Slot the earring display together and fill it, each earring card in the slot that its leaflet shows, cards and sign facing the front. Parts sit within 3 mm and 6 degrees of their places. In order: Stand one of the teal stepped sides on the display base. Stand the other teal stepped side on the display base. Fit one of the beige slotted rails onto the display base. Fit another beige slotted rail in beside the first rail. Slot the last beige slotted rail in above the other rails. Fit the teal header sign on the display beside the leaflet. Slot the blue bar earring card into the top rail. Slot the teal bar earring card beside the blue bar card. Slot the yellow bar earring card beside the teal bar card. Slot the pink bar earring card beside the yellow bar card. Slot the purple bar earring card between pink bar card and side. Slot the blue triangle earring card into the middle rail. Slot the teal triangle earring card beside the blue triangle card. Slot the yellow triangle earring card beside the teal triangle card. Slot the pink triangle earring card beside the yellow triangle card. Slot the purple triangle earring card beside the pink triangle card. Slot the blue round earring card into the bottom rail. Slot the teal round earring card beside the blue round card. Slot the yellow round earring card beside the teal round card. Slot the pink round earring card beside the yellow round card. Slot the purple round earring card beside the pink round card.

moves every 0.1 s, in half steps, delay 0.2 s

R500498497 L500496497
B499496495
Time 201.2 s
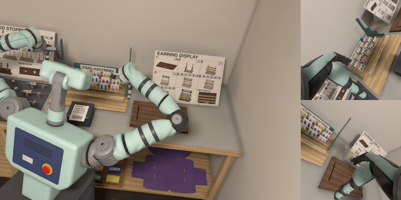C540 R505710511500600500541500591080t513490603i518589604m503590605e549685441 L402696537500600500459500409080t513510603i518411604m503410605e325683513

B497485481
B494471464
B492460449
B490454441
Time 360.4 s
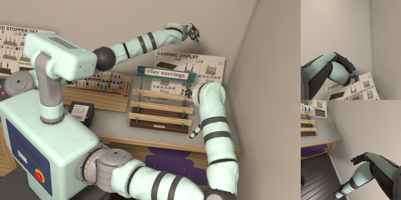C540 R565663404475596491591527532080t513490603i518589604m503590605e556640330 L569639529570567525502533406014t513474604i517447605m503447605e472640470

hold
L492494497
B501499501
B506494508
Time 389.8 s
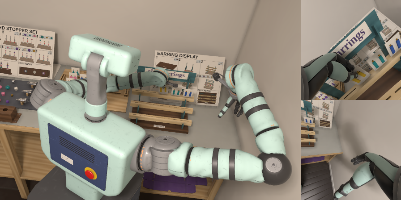C540 R593663434477596487583526550080t513490603i518589604m503590605e599640359 L544718538511598517490518402000t514466604i518457605m503457605e464695498

L511504500499480516500
L507504499504476510500
L501504499508478503500
L497500500508486500500
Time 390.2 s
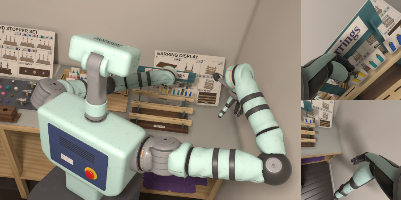C540 R593663434477596487583526550080t513490603i518589604m503590605e599640359 L546720539497599516501516401000t514466604i518457605m503456605e474690493

hold
Li499505498
hold
hold
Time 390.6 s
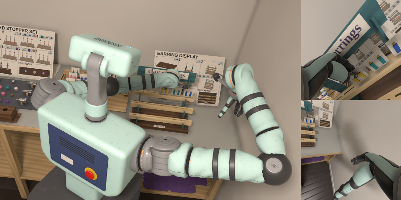C540 R593663434477596487583526550080t513490603i518589604m503590605e599640359 L546720539496598520507520402000t513466604i518457605m503456606e476690492

L497498497501500499500t502492497i499504499m500504498
L497498497504500499500t501497499i500501499m500502499
L497500497508500500500t500501500i501500500m500499500
L497500497511500500500t500501500i500499500m500499500
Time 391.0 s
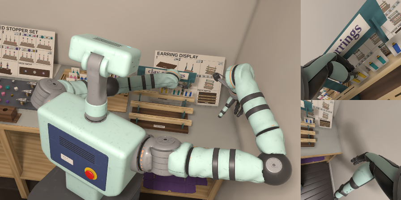C540 R593663434477596487583527550080t513490603i518589604m503590605e599640359 L546720539496598521507521403000t513467604i518457605m503455606e476690492

L496500496513500501500t500502500i500498500m500498500
L496498496513500501500t500502500i500497500m500498500
Lt500506500i500493500m500493500
Lt500507500
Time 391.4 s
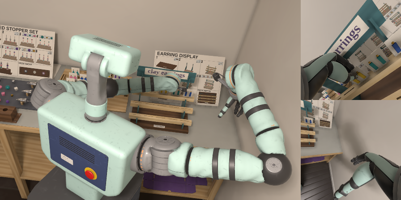C540 R593663434477596487583527550080t513490603i518589604m503590605e599640359 L546720538495595530506530405002t513469604i518454605m503453606e475692491

Lt500504500i500495500m500496499
hold
L497494497500502500500
L496482499496508499500
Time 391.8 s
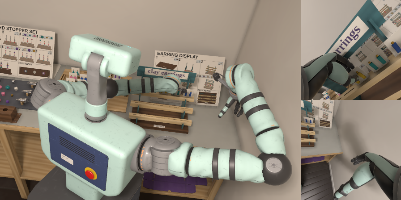C540 R593663434477596487583526550080t513490603i518589604m503590605e599640359 L546720538495595531507531405013t513474604i518448605m503447605e475692491

L493470496490512496500e482490521
L490464490486516497500
L480462483486516497500
L453472467490510499500
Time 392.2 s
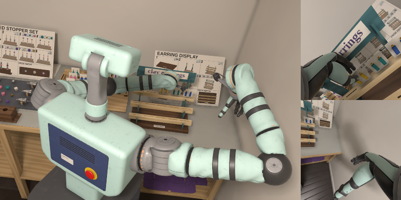C540 R593663434477596487583527550080t513490603i518589604m503590605e599640359 L546715537499597525499525403014t513474604i518448605m503447605e471691495

L425486459
L404498472
L393504491497498500500e428560501
L391510507496498501500e421546505
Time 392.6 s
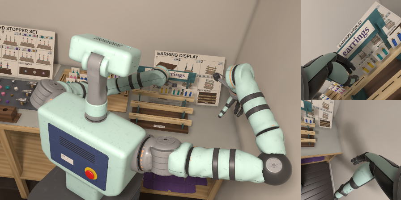C540 R593663434477596487582527550080t513490603i518589604m503590605e599640359 L531712530502598521494521402014t513474604i518448605m503447605e460703496

L391514518e417538507
L394516527497498503500e411526507
L395518531e405516507
L395518534496500501500e398504508
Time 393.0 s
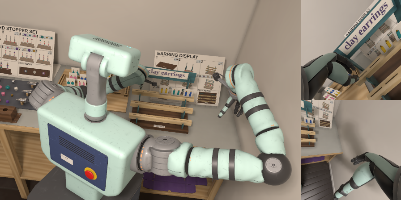C540 R593663434477596487582527550080t513490603i518589604m503590605e599640359 L505715534502598518494518402014t513474604i518448605m503447605e440712497

L397520535496500501500e397498507
L400520538e400490501
L401522542496498501500e400484496
L402522544
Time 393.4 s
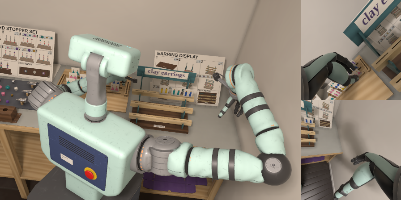C540 R593663434477596487583527550080t513490603i518589604m503590605e599640359 L486720541501599517494517402014t513474604i518448605m503447605e417712498

L405524544
L407524545499500501500
L407526548497500500500
L408528549497500500500
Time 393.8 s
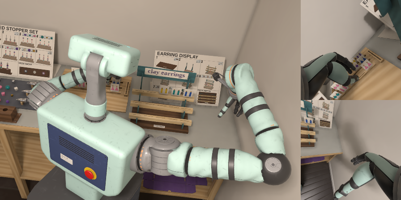C540 R593663434477596487583526550080t513490603i518589604m503590605e599640359 L462726552501599514494514401014t513474604i518448605m503447605e397707494

L409528551
L412532554499500501500
L415536554497500500500
L421538556
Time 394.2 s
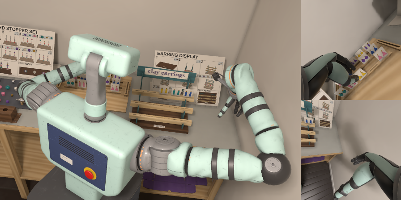C540 R593663434477596487583526550080t513490603i518589604m503590605e599640359 L445733563500599512494512401014t513474604i518448605m503447605e384703489

L428542555500498500500
L445538547
L466532534
L486518517
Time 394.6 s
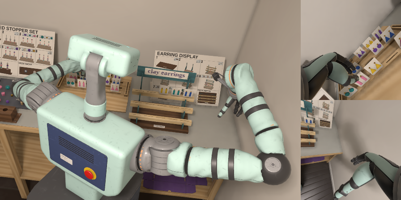C540 R593663434477596487583526550080t513490603i518589604m503590605e599640359 L428743576500599511495511401014t513474604i518448605m503447605e382701488

L496502504
hold
hold
hold
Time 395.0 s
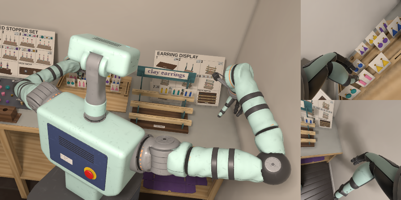C540 R593663434477596487583526550080t513490603i518589604m503590605e599640359 L427745577500599511495511401014t513474604i518448605m503447605e382702488

hold
L503498497
hold
L503496497
hold
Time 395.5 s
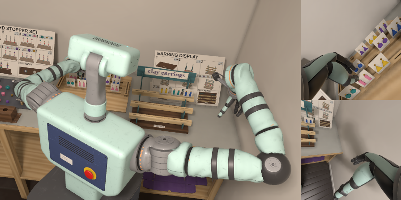C540 R593663434477596487583526550080t513490603i518589604m503590605e599640359 L427745577500599511495511401014t513474604i518448605m503447605e383702488

hold
hold
L497510500
L499524501
L499528499
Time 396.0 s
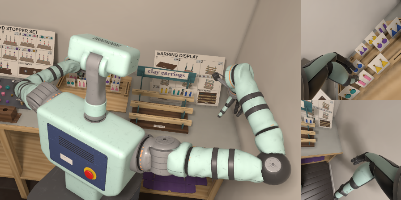C540 R593663434477596487583526550080t513490603i518589604m503590605e599640359 L428745577500599511495511401014t513474604i518448605m503447605e383703488

L499526496
L499514496
hold
hold
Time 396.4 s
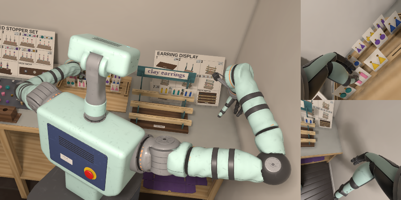C540 R593663434477596487583526550080t513490603i518589604m503590605e599640359 L427751577500599511495511401014t513474604i518448605m503447605e384705488

hold
Lt500496500i500505500m500504500
hold
Lt500496500i499505500m500505500
Lt500496500i499505500m500505500
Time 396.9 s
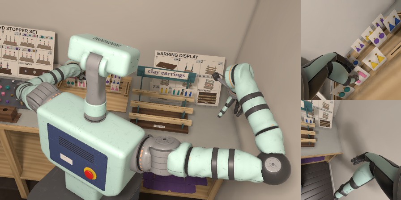C540 R593663434477596487583526550080t513490603i518589604m503590605e599640359 L427752577500599511495511401007t513471604i518452605m503451605e384705487

Li500505500m500505500
Lt500496500i500505500m500505500
Lt500496500m500504500
Lt500498500m500500499
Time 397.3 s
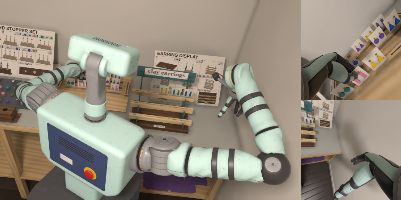C540 R593663434477596487583526550080t513490603i518589604m503590605e599640359 L427752577500599511495511401000t513468604i518456606m503456605e384705487

Lt500494498i500505498m501501499
Lt501490496i499507497m501502498
L499492499
L499482499t501489496i499508497m500505498
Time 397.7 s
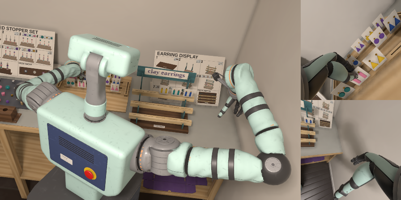C540 R593663434477596487583526550080t513490603i518589604m503590605e599640359 L427752577500599511495511401000t513467604i518457606m504456605e384705487

L500470497
L500458497m500504499
L499456499
L499460499
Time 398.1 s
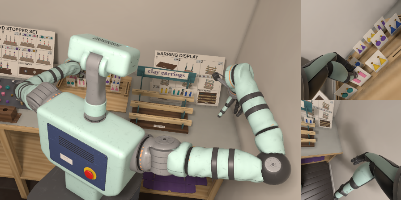C540 R593663434477596487583526550080t513490603i518589604m503590605e599640359 L427746577500599511495511401000t513467604i518457606m504457605e383703488

L500470500e494480508
Le497488506
L500494497
hold
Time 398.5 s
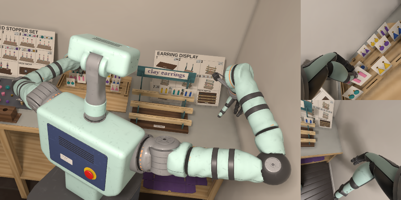C540 R593663434477596487583526550080t513490603i518589604m503590605e599640359 L427740577500599511495511401000t513467604i518457606m504457605e381699489

hold
hold
L510480482
L526462463501500499500
L545452449507500496500
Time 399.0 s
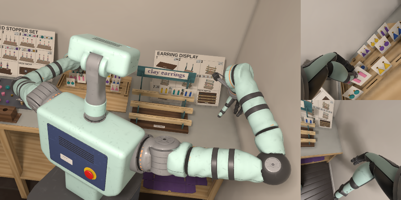C540 R593663434477596486583526550080t513490603i518589604m503590605e599640359 L428739575500599511495511401000t513467604i518457606m504457605e381699489

L564446439513502496500
L575448437514502497500
L582452441514500494500
L586456445514500494500
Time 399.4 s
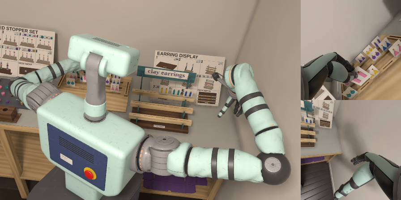C540 R593663434477596487583526550080t513490603i518589604m503590605e599640359 L441728564503598519494519402000t513467604i518457606m504457605e380700487

L586460445514502494500
L588462446514502494500
L591464446514500494500
L592468451514500494500
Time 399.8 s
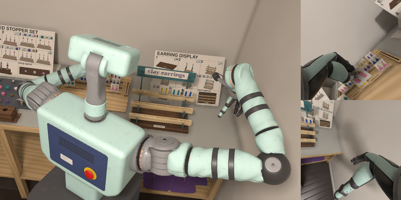C540 R593663434477596486583526550080t513490603i518589604m503590605e599640359 L461720552507595530495531405000t513467604i518457606m504457605e390707490

L593470452514502494500e585532514
L593474452516502496500e589526510
L595476454517500494500e595524504
L596480455516500493500e595520502
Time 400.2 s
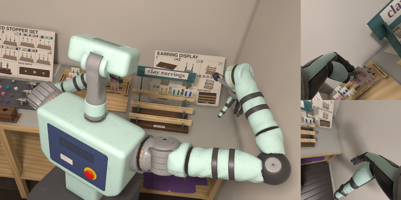C540 R593663434477596486583526550080t513490603i518589604m503590605e599640359 L482713542510591541496541409000t513467604i518457606m504457605e409715493

L596484458514502494500e593512500
L598488462514502494500e591504497
L599492466514502494500e586496496
L598504473514502494500e581490496
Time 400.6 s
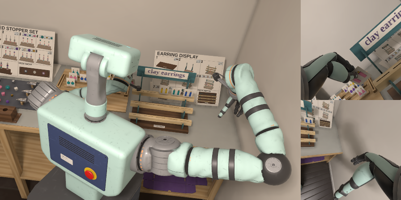C540 R593663434477596487583526550080t513490603i518589604m503590605e599640359 L505710534514585551498552415000t513467604i518457606m504457605e430718493

L592516482513502496500e571486497
L568524494e550486499
L540526506e525488500
L516516507e508492503
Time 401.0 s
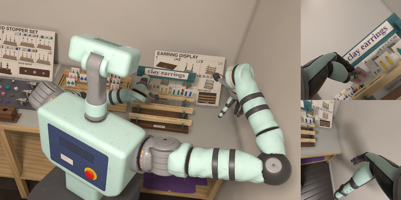C540 R593663434477596487583526550080t513490603i518589604m503590605e599640359 L525713530516580558499559419000t513467604i518457606m504457605e446716492

hold
hold
hold
hold
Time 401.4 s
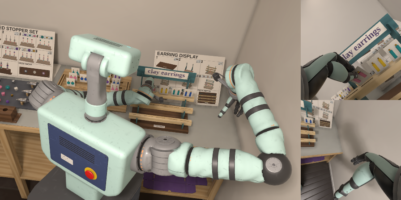C540 R593663434477596487583526550080t513490603i518589604m503590605e599640359 L527715531516580558498559419000t513467604i518457606m504457605e447715492

hold
L497498500
L494498500t502490496
L494498500
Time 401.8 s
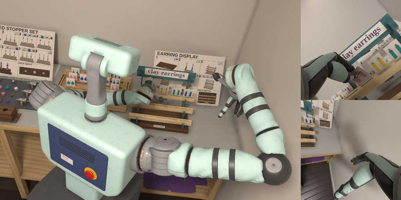C540 R593663434477596487583527550080t513490603i518589604m503590605e599640359 L527716531516580558498559419000t513467604i518457606m504457605e447715492

hold
hold
L499502501
L499506504501498501500
L499504504
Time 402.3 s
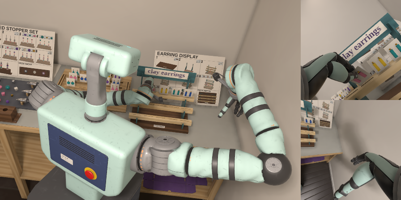C540 R593663434477596487583526550080t513490603i518589604m503590605e599640359 L527716531517580558498559419000t513467604i518458606m504457605e447715492

L497502503
L497502503
L497502506497500500500
L497496511483500500500
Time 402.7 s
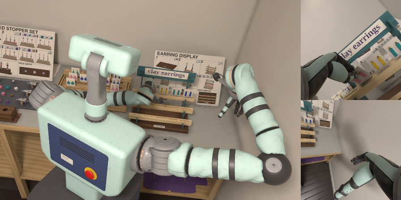C540 R593663434477596487583527550080t513490603i518589604m503590605e599640359 L527717533515580558499559419000t513467604i518458606m504457605e447715492

L499490518470500501500
L497490520463502503500
L496492521463502503500e517482509
L494494523465500504500e520480509
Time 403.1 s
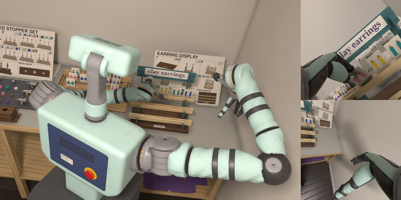C540 R593663434477596487583526550080t513490603i518589604m503590605e599640359 L527717536515590542498542409000t513467604i518458606m504457605e449714493

L494496520467498504500e523482506
L500500511479498510500
L507500504491498517500
L510502501496490518500
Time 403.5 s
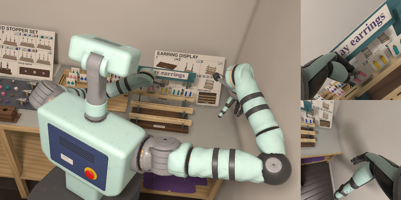C540 R593663434477596487583526550080t513490603i518589604m503590605e599640359 L527718539511597521497521402000t513467604i518458606m504457605e454710494

L511502500497482517500
L507504499504482510500
L501504499508486503500i499506497m500504497
hold
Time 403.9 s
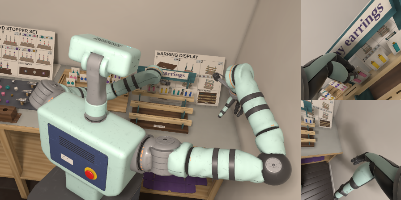C540 R593663434477596487583526550080t513490603i518589604m503590605e599640359 L529719540497598518503518402000t513467604i518458605m504457605e463706491

L497498497503498500500
hold
hold
Lt502492498i500504499m500504499
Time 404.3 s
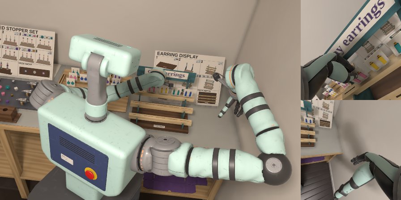C540 R593663434477596487583526550080t513490603i518589604m503590605e599640359 L529720540495598521508522403000t513467604i517458605m503456605e464707490

L497498500503500500500t501497499i500502499m500501499
L496498499508500500500t500501500i500500499m500499500
L496498496513500501500t500501500i500499500
L497498494513500501500t500502500i500498500m500498500
L499498496511500500500t500502500i500497500m500498500
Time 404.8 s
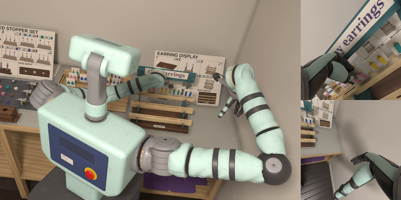C540 R593663434477596487583527550080t513490603i518589604m503590605e599640359 L529720540495597526508526404000t512468604i517457605m503455605e463707490

L497498497508500500500t500506500i500493500m500494500
Li500493500m500494500
Lt500503500i500494500
L499498499
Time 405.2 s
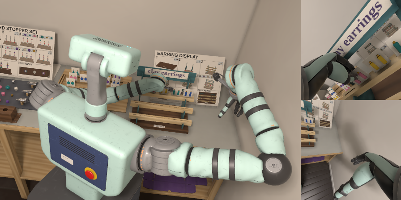C540 R593663434477596487583526550080t513490603i518589604m503590605e599640359 L529720539494594533508533406008t512472604i517452605m503451605e462708490

L499496499499502499500
L496484499494508497500
L493474499489514497500
L493466499484518496500e489486517
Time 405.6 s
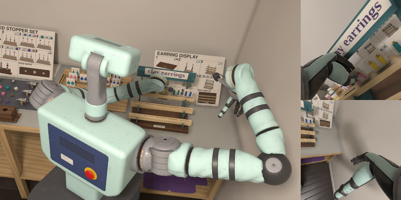C540 R593663434477596487583527550080t513490603i518589604m503590605e599640359 L529719539495595532506532405014t512474604i517448605m503448605e462708491

L493460496484518496500e491484517
L492454494489510497500
L490448496
L487440499499502496500
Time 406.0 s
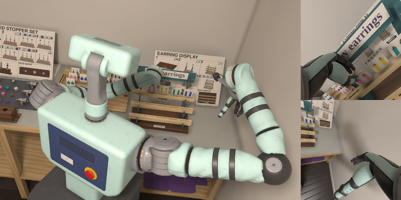C540 R593663434477596487583526550080t513490603i518589604m503590605e599640359 L528711538501598521495521402014t512474604i517447605m503447605e460706493

L479432504499500493500
L463424520499500493500e497478517
L449424539497500492500e484472530
L436440558497500489500e465474535
